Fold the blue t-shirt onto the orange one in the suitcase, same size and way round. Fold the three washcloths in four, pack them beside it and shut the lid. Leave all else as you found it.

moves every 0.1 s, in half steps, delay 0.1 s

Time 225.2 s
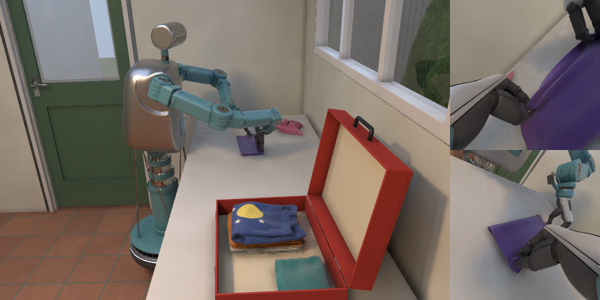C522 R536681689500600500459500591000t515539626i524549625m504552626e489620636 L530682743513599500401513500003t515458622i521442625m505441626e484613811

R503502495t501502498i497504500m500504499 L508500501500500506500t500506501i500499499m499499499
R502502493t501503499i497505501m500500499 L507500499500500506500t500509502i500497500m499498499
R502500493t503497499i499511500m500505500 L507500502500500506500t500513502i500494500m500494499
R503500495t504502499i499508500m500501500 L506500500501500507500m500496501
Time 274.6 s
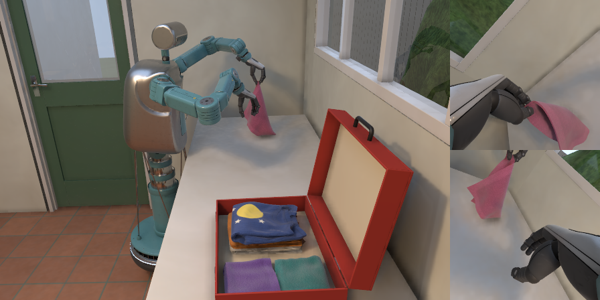C522 R522632684500600500587500549041t515519624i521575625m504575625e479603604 L540610760500600500400500498000t517459623i522446625m505447624e474565821

hold
hold
hold
hold
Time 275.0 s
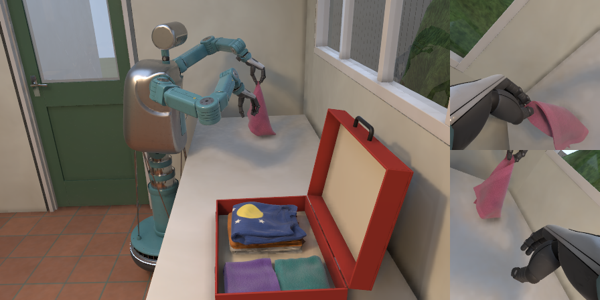C522 R522632684500600500587500549041t515519624i521575625m504575625e479603604 L540611760500600500400500498000t517459623i522446625m505447624e474565821

hold
hold
hold
hold
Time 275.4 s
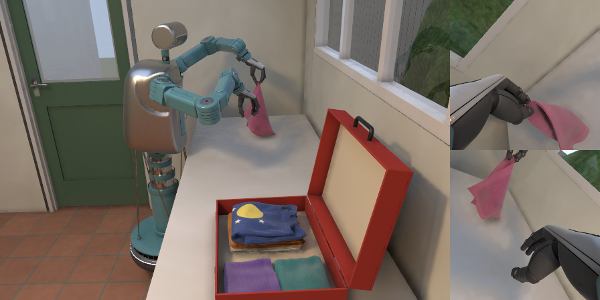C522 R522632684500600500587500549041t515519624i521575625m504575625e479603604 L540611760500600500400500498000t517459623i522446625m505447624e474565821

hold
hold
hold
hold
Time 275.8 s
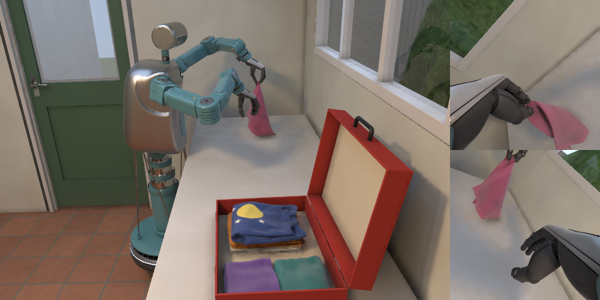C522 R522632684500600500587500549041t515519624i521575625m504575625e479603604 L540611760500600500400500498000t517459623i522446625m505447624e474565821

hold
hold
hold
hold
